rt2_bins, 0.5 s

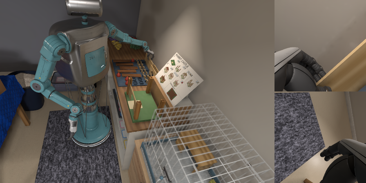R 156 -361 732, -53 -18 -83, 74 -57 -35, 96, tips 15 -12 123, 21 106 124, 4 106 125. L 229 816 926, 5 5 -100, -70 -71 -7, 20, tips 15 -30 124, 21 -64 125, 4 -64 125. Base. Camera 811 -725 1774, -30 70 -65, 85 51 15

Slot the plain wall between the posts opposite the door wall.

0 128 128 128 128 128 128 0 128 128 128 128 128 128 128 128 128 128 128 128 128 128 128 237 128 122 128 128 134 128 128 135 128 128 128 128
